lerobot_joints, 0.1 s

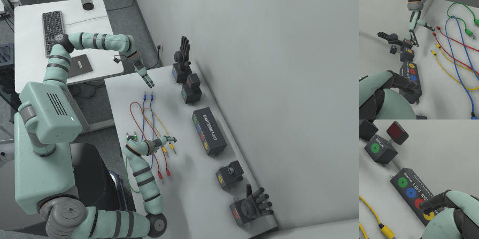R joints 72 36 -55 126 59 -121 114, 513 -14 890, 32 6 -95, 93 17 32, 81, tips 13 -10 103, 18 89 104, 3 90 105. L joints 50 95 -24 106 140 -69 -37, 521 322 968, 29 0 -96, -27 96 -8, 81, tips 13 10 103, 18 -89 104, 3 -90 105. Torso joints 150. Base. Camera 362 -412 1872, 23 45 -86, 94 -33 8
{"right_j1.pos": 72.3, "right_j2.pos": 36.2, "right_j3.pos": -54.7, "right_j4.pos": 126.4, "right_j5.pos": 58.9, "right_j6.pos": -120.7, "right_j7.pos": 113.7, "right_grip.pos": 100, "right_thumb_x.pos": 12.7, "right_thumb_y.pos": -10.4, "right_thumb_z.pos": 103.3, "right_index_x.pos": 17.8, "right_index_y.pos": 89.1, "right_index_z.pos": 104.3, "right_middle_x.pos": 3.4, "right_middle_y.pos": 89.7, "right_middle_z.pos": 105.3, "left_j1.pos": 49.9, "left_j2.pos": 95.2, "left_j3.pos": -23.7, "left_j4.pos": 106.0, "left_j5.pos": 140.1, "left_j6.pos": -68.5, "left_j7.pos": -37.2, "left_grip.pos": 100, "left_thumb_x.pos": 12.7, "left_thumb_y.pos": 10.3, "left_thumb_z.pos": 103.3, "left_index_x.pos": 17.8, "left_index_y.pos": -89.0, "left_index_z.pos": 104.3, "left_middle_x.pos": 3.4, "left_middle_y.pos": -89.5, "left_middle_z.pos": 105.2, "t1.pos": 149.7, "forward.pos": 0.0, "left.pos": 0.0, "turn_left.pos": 0.0}

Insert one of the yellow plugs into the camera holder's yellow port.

{"right_j1.pos": 72.1, "right_j2.pos": 36.4, "right_j3.pos": -54.5, "right_j4.pos": 127.4, "right_j5.pos": 59.2, "right_j6.pos": -121.5, "right_j7.pos": 114.3, "right_grip.pos": 100, "right_thumb_x.pos": 12.6, "right_thumb_y.pos": -10.3, "right_thumb_z.pos": 103.3, "right_index_x.pos": 17.8, "right_index_y.pos": 89.0, "right_index_z.pos": 104.3, "right_middle_x.pos": 3.4, "right_middle_y.pos": 89.6, "right_middle_z.pos": 105.3, "left_j1.pos": 49.4, "left_j2.pos": 96.1, "left_j3.pos": -23.2, "left_j4.pos": 107.1, "left_j5.pos": 140.2, "left_j6.pos": -67.8, "left_j7.pos": -37.1, "left_grip.pos": 100, "left_thumb_x.pos": 12.7, "left_thumb_y.pos": 10.2, "left_thumb_z.pos": 103.3, "left_index_x.pos": 17.8, "left_index_y.pos": -89.0, "left_index_z.pos": 104.3, "left_middle_x.pos": 3.4, "left_middle_y.pos": -89.4, "left_middle_z.pos": 105.3, "t1.pos": 149.7, "forward.pos": 28.8, "left.pos": 15.3, "turn_left.pos": -0.4}
